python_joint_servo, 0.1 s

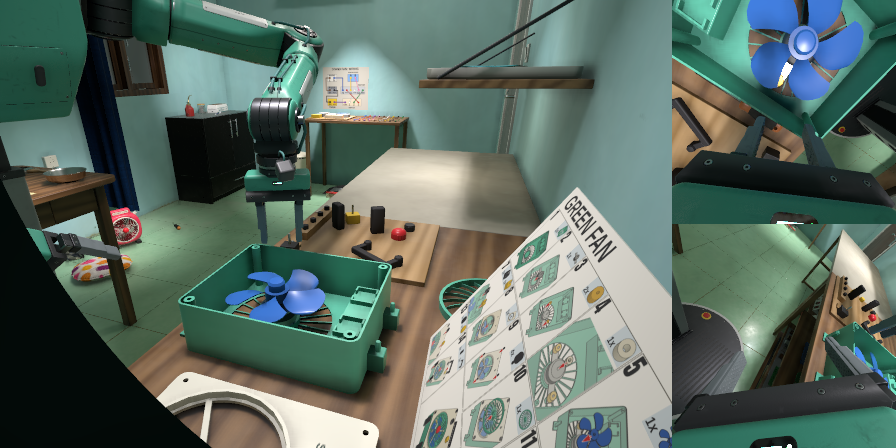R joints -21 6 -17 126 -126 91 -121, 268 -3 863, -13 81 -57, 60 52 61, 110. L joints 71 55 -100 117 68 -72 11, 461 254 875, 0 -1 -100, -82 -57 0, 52. Torso joints 728. Base. Camera 864 -255 1153, -46 81 -37, 87 49 -1
right.servo_j([-0.358, 0.101, -0.300, 2.199, -2.203, 1.596, -2.110])
right.gripper.move(0.110)
left.servo_j([1.240, 0.962, -1.753, 2.039, 1.182, -1.258, 0.197])
left.gripper.move(0.052)
torso.move(0.728)
base.move(0.000, 0.000, 0.000)

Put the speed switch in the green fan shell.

left.servo_j([1.226, 1.097, -1.782, 2.096, 1.157, -1.212, -0.016])
